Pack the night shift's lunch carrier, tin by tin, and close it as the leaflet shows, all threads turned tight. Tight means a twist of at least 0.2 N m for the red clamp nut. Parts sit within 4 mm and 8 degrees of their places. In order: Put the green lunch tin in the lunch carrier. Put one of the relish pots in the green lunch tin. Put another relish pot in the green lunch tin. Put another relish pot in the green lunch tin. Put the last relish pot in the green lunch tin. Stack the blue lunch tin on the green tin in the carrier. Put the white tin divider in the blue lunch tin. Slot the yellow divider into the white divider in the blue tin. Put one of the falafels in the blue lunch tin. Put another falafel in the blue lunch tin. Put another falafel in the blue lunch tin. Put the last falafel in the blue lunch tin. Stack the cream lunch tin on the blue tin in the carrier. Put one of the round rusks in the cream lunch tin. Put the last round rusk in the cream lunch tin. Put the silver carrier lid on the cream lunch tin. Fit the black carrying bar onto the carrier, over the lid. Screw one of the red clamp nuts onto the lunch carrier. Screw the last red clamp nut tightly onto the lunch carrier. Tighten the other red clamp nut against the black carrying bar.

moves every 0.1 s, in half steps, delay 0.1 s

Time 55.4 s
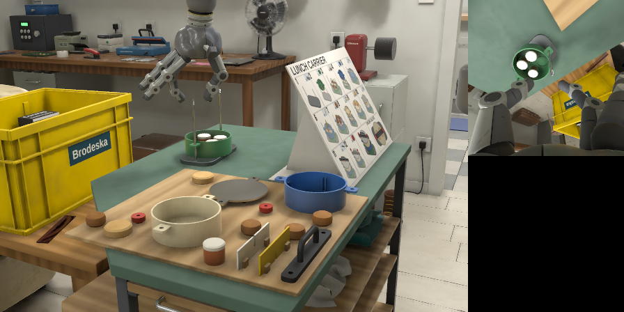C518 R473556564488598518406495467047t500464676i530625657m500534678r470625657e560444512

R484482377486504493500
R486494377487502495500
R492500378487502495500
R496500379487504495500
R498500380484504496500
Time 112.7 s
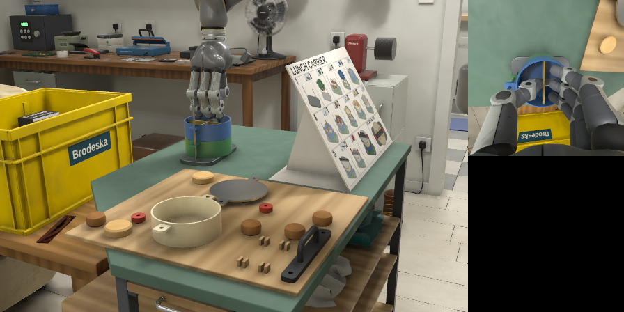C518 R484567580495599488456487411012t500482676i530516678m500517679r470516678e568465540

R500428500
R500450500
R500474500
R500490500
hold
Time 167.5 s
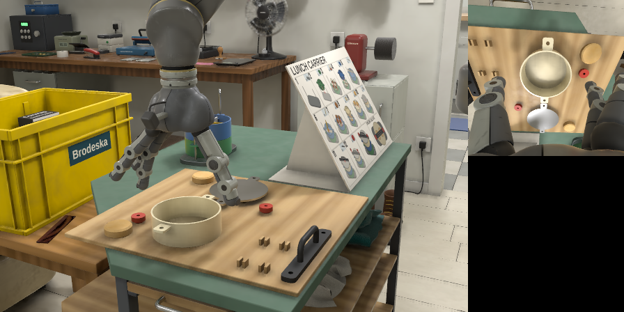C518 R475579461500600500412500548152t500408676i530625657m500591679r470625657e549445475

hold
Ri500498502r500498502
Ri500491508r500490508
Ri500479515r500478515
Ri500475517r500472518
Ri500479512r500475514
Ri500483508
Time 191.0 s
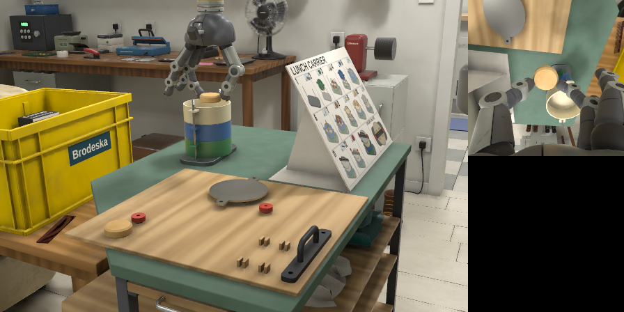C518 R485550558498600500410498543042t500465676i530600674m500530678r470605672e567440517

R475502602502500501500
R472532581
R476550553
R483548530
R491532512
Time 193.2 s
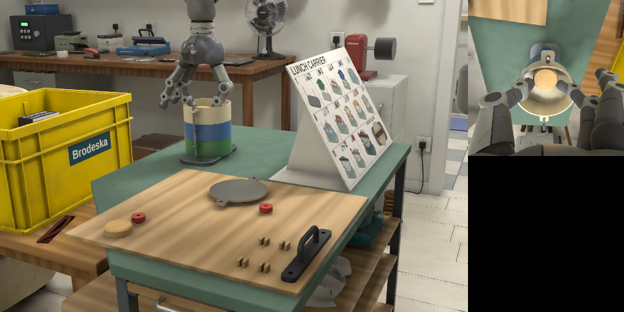C518 R479567577498600501410498543042t500465676i530600674m500531678r470605672e558461527

R500496500t500501500m500499500r500501500
R500494500t500498500m500502500
R500494500t500499500m500501500
R500494500t500498500m500501500
R500494500t500496500i500503498m500504500r500502499
R500494500i500513493m500506500r500511493
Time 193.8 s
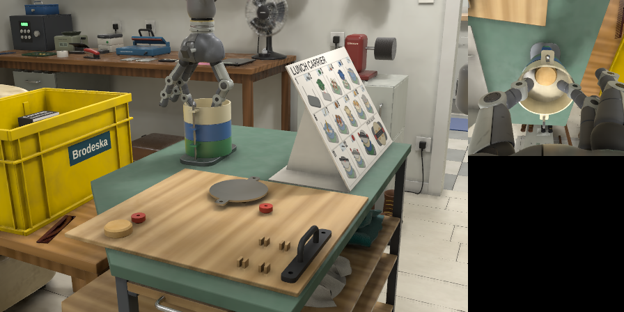C518 R479565577498600501410497543045t500464676i530600674m500532678r470605672e559460527

Rt500496500i500515491r500512492
Ri500515490r500508494
Ri500513490r500506495
Ri500510492m500501500r500509493
Rr500508493
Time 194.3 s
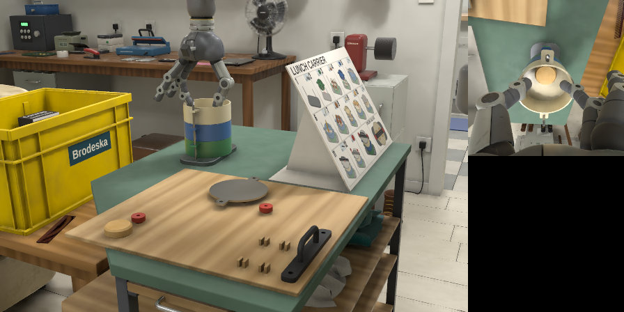C518 R479565577498600501410497543055t500460676i530619661m500538678r470617664e559460527

R500498500i500504497
R500492500r500503497
R499482497
R495464492
R486452480
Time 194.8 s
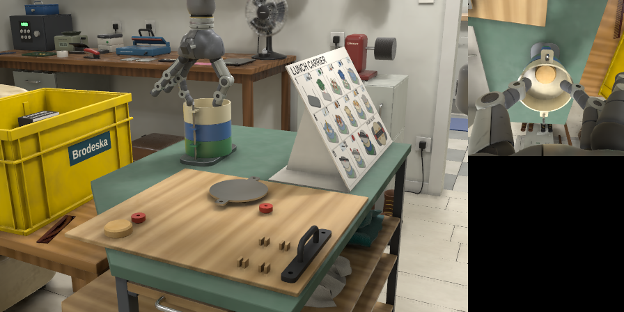C518 R479562577498600501410497543056t500459676i530625657m500538678r470624657e559458526

R472460455
R457478431
R446492410
R440498397e470504459
R443500389
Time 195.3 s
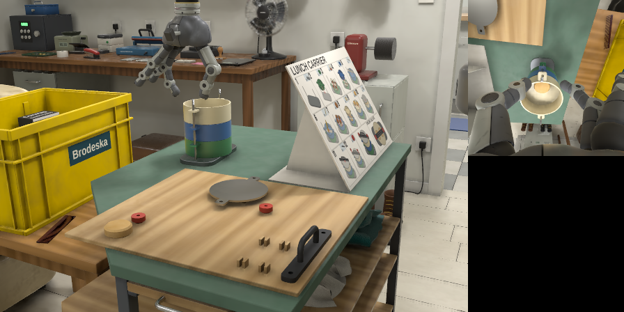C518 R468555559498600501410498543056t500459676i530625657m500538678r470624657e554456516

R446500388
R449500385498500499500
R453500385
R460500385
R463498382500500500500
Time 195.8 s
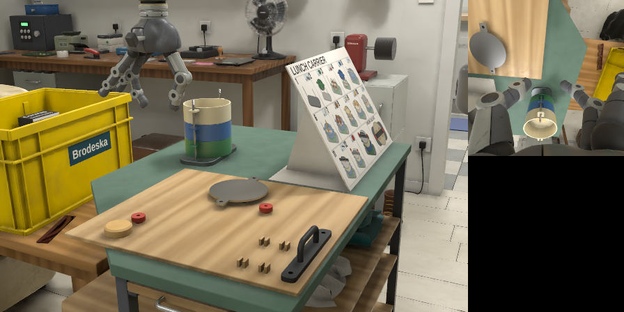C518 R454555528499600501410498543056t500459676i530625657m500538678r470624657e546458502

R467498381
R470502380498500499500
R475510378
R479520377
R485540379500500500500
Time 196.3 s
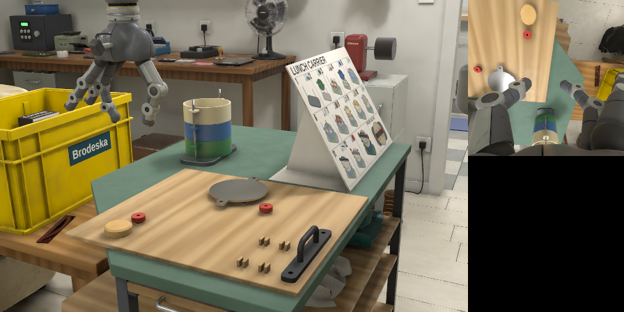C518 R446556494499600500410499543056t500459676i530625657m500538678r470624657e541461486

R490562383
R494578391498500499500
R496584402
R497580428
R500568455
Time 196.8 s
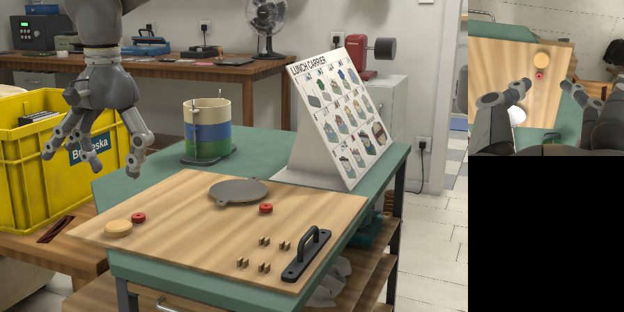C518 R443575464501600500410500544056t500459676i530625657m500538678r470624657e535473472

R499544478
R500522494
R500506500
hold
hold
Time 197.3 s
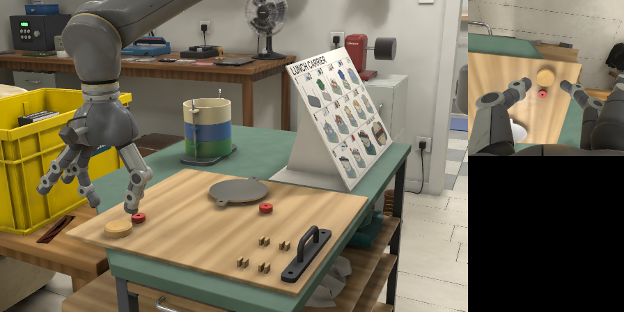C518 R443584460500600500410500544056t500459676i530625657m500538678r470624657e534477471

hold
hold
R500512500500502500500
R500526500
R500540500
R500544500
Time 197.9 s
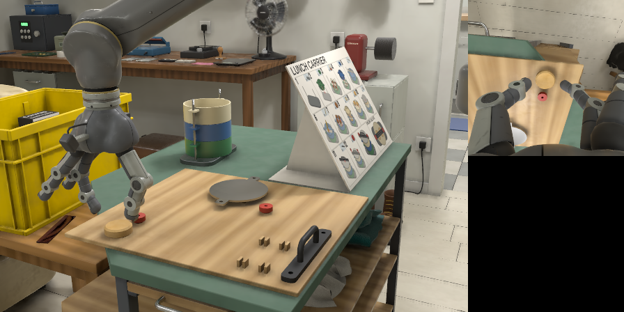C518 R443589460500600500410500544056t500459676i530625657m500538678r470624657e533480471

R500540500
R499526502
R502512501
hold
R500498500
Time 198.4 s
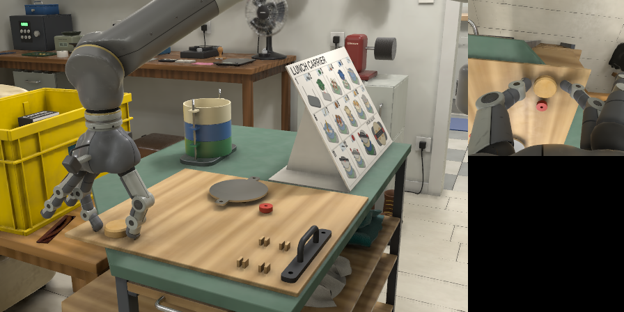C518 R443595460500600500410500544056t500459676i530625657m500538678r470624657e532484470

Rt500504500m500496500
Rt500511500m500489500
Rt500503500i500498502m500496500r500499502
Rt500502500i500500499m500498500r500501500
Rt500501500i500499500m500498500
Rt500505499i500497502m500493499r500496504
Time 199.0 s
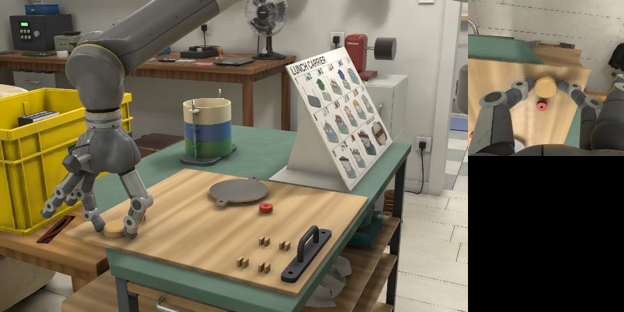C518 R443595460500600500410500544046t500464676i530623658m500533678r470625657e532484471

Rt500506499i500494505m500492498r500492506
Ri500494505m500492498r500492507
Rt500506499i500492506r500493505
Ri500492506r500496503
Ri500492505
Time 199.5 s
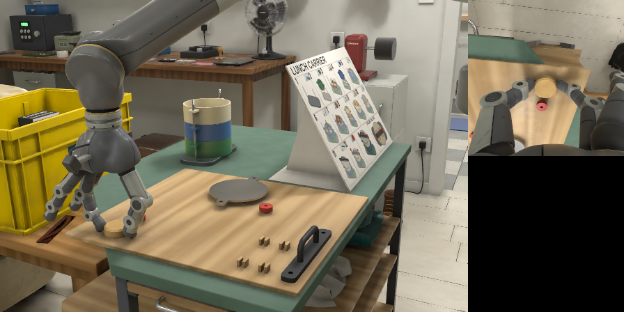C518 R443595460500600500410500544042t500466676i530616664m500531678r470612667e532484471

R500498500t500505499i500492505
R500492500i500492505r500501499
R499482502
R502468505i500495503
R506460513i500495503
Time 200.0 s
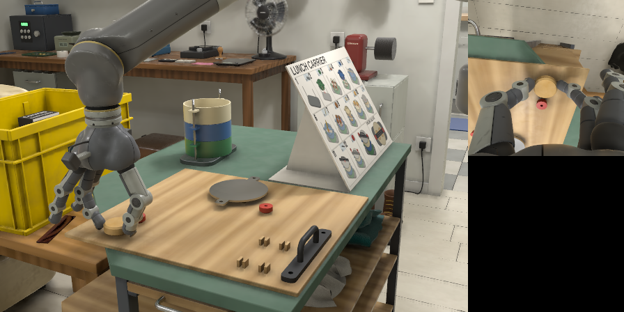C518 R443592460500600500410500544042t500466676i530605671m500531678r470607671e533481471

R511462534e508462524
R519468558e513456541
R526464584
R532456604
R537454614
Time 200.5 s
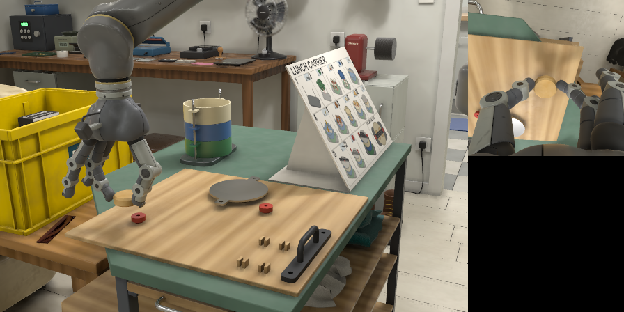C518 R448582476499600500410499544042t500466676i530601673m500531678r470606672e538467482

R538454616
R540454617503498499500
R539454619
R537454618500500500500
R537454618
